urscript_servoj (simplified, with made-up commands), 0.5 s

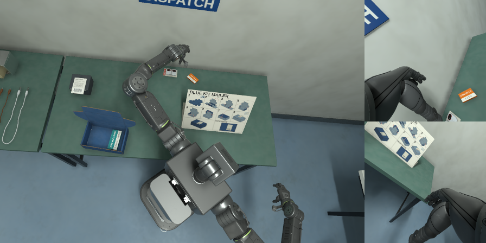R joints 44 94 -58 121 99 -39 -21, 418 -332 953, 3 2 -100, 74 67 4, 75, tips 13 -5 104, 18 83 105, 3 83 105, -10 84 102, -23 81 90. L joints 24 119 -37 96 101 -33 20, 440 603 1113, 16 7 -98, -91 -37 -17, 79, tips 12 7 104, 18 -84 106, 4 -85 105, -11 -86 102, -23 -85 87. Torso joints 726. Base. Camera -180 6 2227, 30 22 -93, 80 -59 12
right: servoj([0.7757, 1.6436, -1.0100, 2.1153, 1.7237, -0.6875, -0.3643])
right: rq_move(18)
right: set_thumb([0.013, -0.005, 0.104])
right: set_index([0.018, 0.083, 0.105])
right: set_middle([0.003, 0.083, 0.105])
right: set_ring([-0.010, 0.084, 0.102])
right: set_little([-0.023, 0.081, 0.090])
left: servoj([0.4181, 2.0723, -0.6416, 1.6790, 1.7564, -0.5710, 0.3442])
left: rq_move(4)
left: set_thumb([0.012, 0.007, 0.104])
left: set_index([0.018, -0.084, 0.106])
left: set_middle([0.004, -0.085, 0.105])
left: set_ring([-0.011, -0.086, 0.102])
left: set_little([-0.023, -0.085, 0.087])
set_torso([0.726])
set_base([0.000, 0.000, 0.0000])

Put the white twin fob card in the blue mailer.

right: servoj([0.7759, 1.6372, -1.0091, 2.1084, 1.7228, -0.6919, -0.3656])
right: rq_move(16)
right: set_middle([0.003, 0.082, 0.105])
right: set_little([-0.024, 0.083, 0.088])
left: servoj([0.4105, 2.0687, -0.6335, 1.6763, 1.7523, -0.5724, 0.3482])
left: rq_move(5)
left: set_index([0.018, -0.086, 0.106])
left: set_middle([0.004, -0.086, 0.105])
left: set_ring([-0.011, -0.085, 0.102])
left: set_little([-0.023, -0.085, 0.088])
set_base([0.006, -0.006, -0.0142])
